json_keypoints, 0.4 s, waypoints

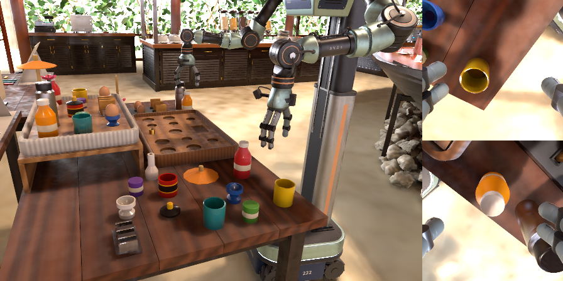R 526 -347 930, -1 0 -100, 82 -57 -1, 93, tips 0 -58 146, 12 52 147, -12 52 147. L 377 502 939, 0 0 -100, -77 -64 0, 93, tips 0 58 146, 12 -52 147, -12 -52 147. Base. Camera 737 1289 1259, -19 -91 -37, -98 20 3
{"right": {"points": [526.5, -346.7, 1050.4, 479.4, -314.3, 930.8, 571.8, -379.1, 930.1], "thumb": [0.0, -57.6, 145.9], "index": [11.5, 52.3, 146.9], "middle": [-11.5, 52.5, 146.9]}, "left": {"points": [377.6, 502.9, 1059.1, 333.9, 466.1, 939.3, 420.5, 538.7, 938.8], "thumb": [0.0, 57.8, 146.0], "index": [11.5, -52.3, 146.9], "middle": [-11.5, -52.3, 146.9]}, "base": [0.0, 0.0, 0.000]}

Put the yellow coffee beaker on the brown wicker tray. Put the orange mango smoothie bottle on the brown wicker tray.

{"right": {"points": [526.6, -346.7, 1028.2, 488.3, -320.1, 908.2, 564.7, -373.7, 908.3], "thumb": [0.0, -45.7, 145.8], "index": [11.5, 43.0, 146.7], "middle": [-11.5, 43.3, 146.7]}, "left": {"points": [364.7, 553.0, 982.6, 328.6, 523.0, 862.5, 400.8, 583.5, 862.7], "thumb": [0.0, 45.9, 146.0], "index": [11.5, -43.9, 146.9], "middle": [-11.5, -43.9, 146.9]}}
